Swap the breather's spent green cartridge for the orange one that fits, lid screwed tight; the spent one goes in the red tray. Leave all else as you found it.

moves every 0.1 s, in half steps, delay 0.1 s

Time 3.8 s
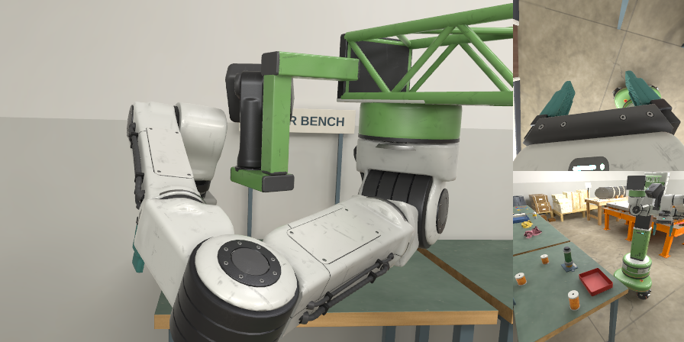C508 R466568433478595519585509552094e497545348

hold
R500494500
R500482500e500484500
R500468500e500468500
R500454500e500456500
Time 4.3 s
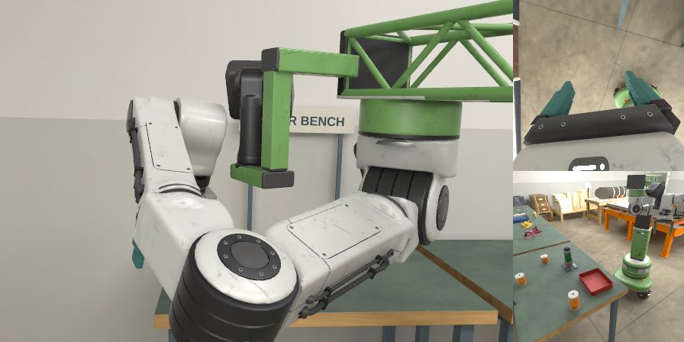C508 R466566433478595519585509552094e497543348

R502446500e498450502
R500446500e498448502
R500454500e500454500
R500458500e500458500
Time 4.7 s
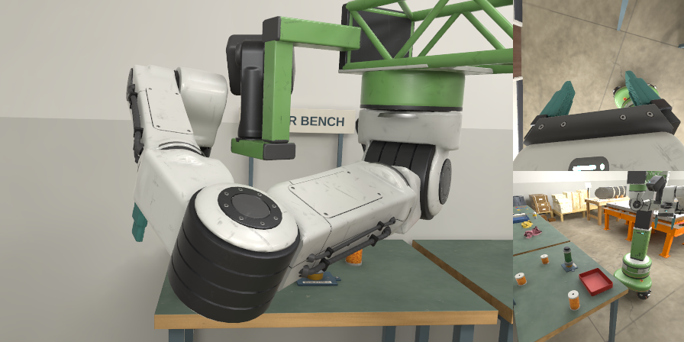C508 R466555433478596519585509552094e497533348

R500462500e500462500
R500466500e500466500
R500468500e500468500
R502470500e502468498
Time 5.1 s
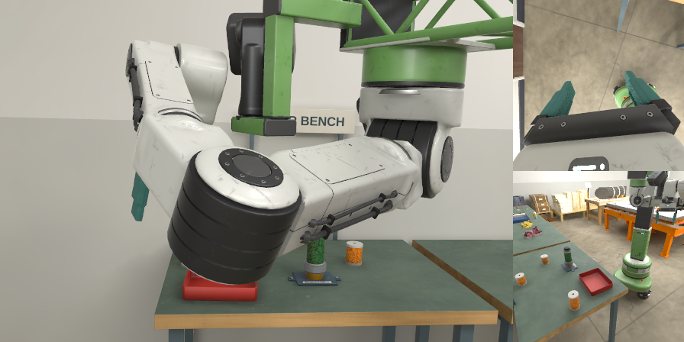C508 R466547433478596519585509552094e497525348

R500478500e502476500
Re502488500
hold
hold
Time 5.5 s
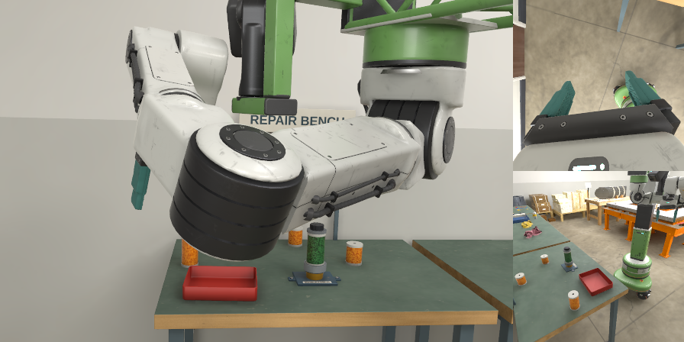C508 R466543433478595519585509552094e497520348

hold
hold
B501500500
B505500500
B511500500
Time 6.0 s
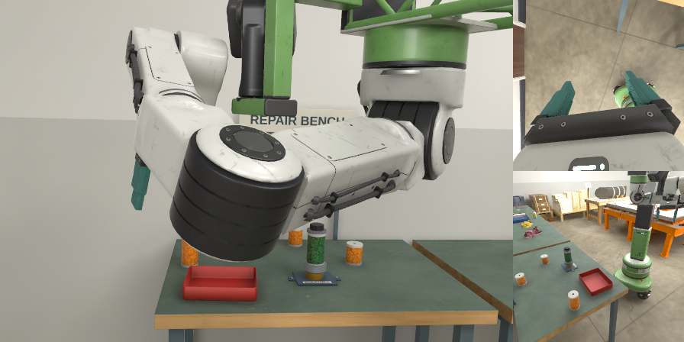C508 R466543433478595519585509552094e497520348

B518500500
B524500500
B528500500
B532500500
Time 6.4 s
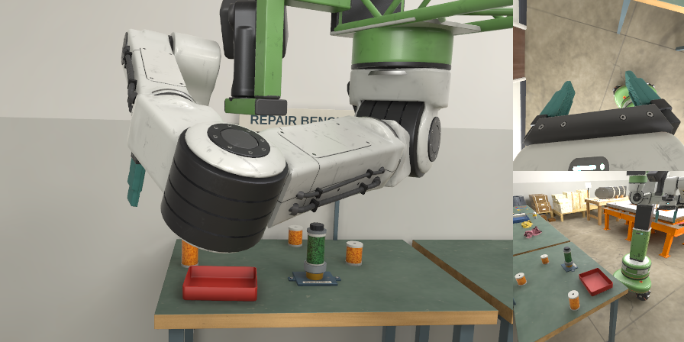C508 R462543440478595519585509552094e493520355

B536500500
B539500499
B541500499
B541500500
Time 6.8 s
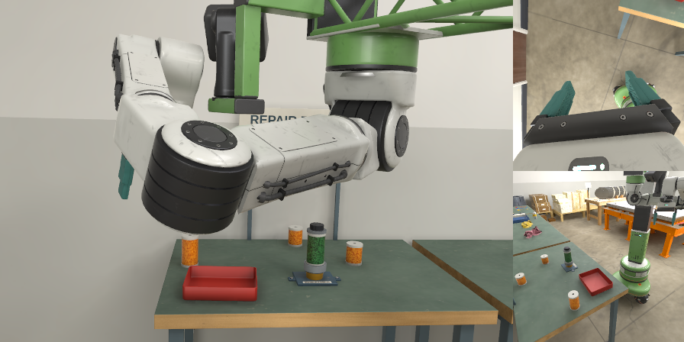C508 R454543454478595519585509552094e485520368

B541500500
B540500500
B538500500
B535500499
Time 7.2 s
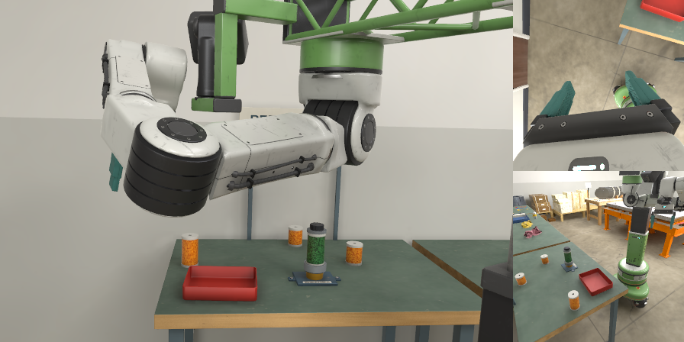C508 R445543470478596519585509552094e476520384

B531500499
B526500500
B520500500
B515500500
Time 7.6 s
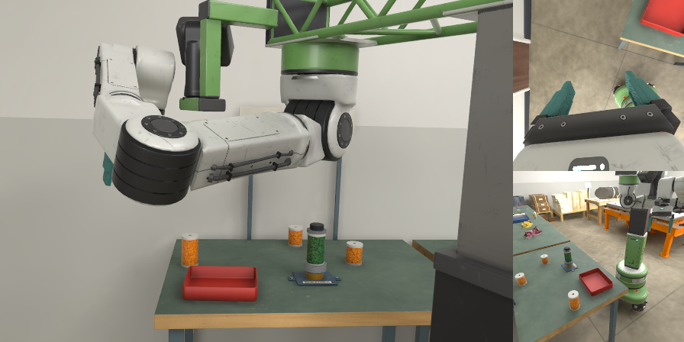C508 R438543482478596519585509552094e469520397

B509500500
hold
hold
hold
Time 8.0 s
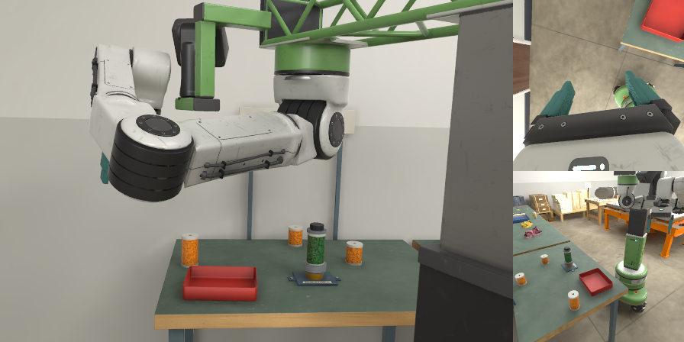C508 R436543486478596519585509552094e467520401

hold
R490524524500498500468
R478552548500496498500
R469572570500496496500
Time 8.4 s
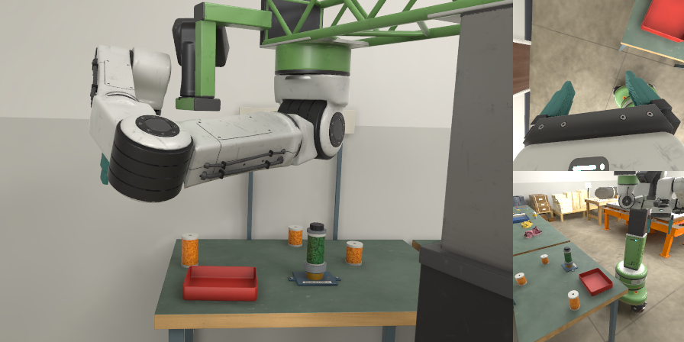C508 R436545487478595519585509552094e465520402

R471580582500496496500
R489582594500500498500
R513576598498504500500
R547558596494512500500e445514586
